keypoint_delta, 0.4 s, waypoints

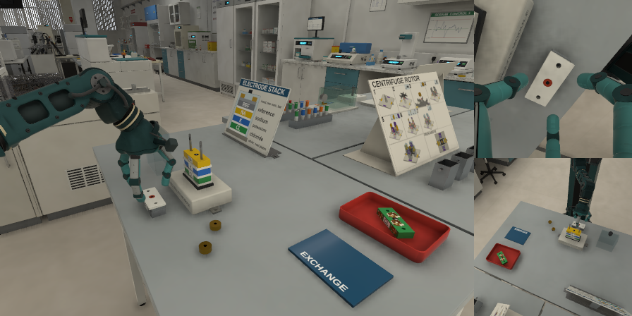R -214 321 561, 0 100 0, -85 0 -53, 70, tips 0 -44 153, 38 22 153, -37 21 152. Base. Camera 385, 0 41 91, 100 0 0

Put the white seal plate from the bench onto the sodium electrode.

R499531499505500502497500498t500499500i500500500m499500500 B500500500
